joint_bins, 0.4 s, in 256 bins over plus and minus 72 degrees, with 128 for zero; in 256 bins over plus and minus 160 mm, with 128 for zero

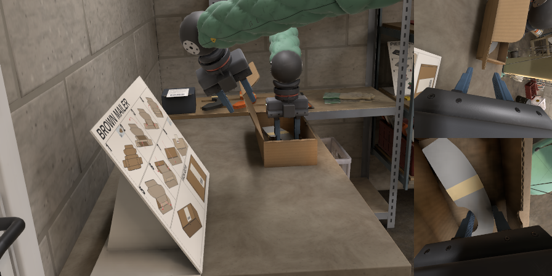R joints 82 32 -108 112 -105 72 -6, 646 -33 28, 0 0 -100, -100 1 0, 41. L joints 94 43 -107 90 129 -75 -49, 784 165 198, -38 -44 -82, -91 3 41, 45. Torso joints 750. Base. Camera 837 1195 463, 3 -95 -32, -100 -1 -6

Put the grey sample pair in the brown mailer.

127 127 128 127 127 127 128 72 128 128 128 128 128 128 128 105 127 128 128 128
